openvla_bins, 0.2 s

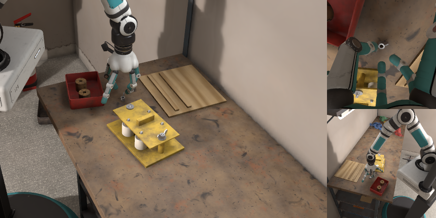R -144 -78 1510, -7 78 62, 98 16 -9, 34, tips 0 -25 146, 112 -37 129, 15 20 147, -14 20 146, -113 -36 129. Base. Camera 948, 7 -78 -62

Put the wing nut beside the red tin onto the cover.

127 135 134 128 128 128 54 128 128 128 128 128 128 128 128 128 128 128 128 128 128 128 128 128 128
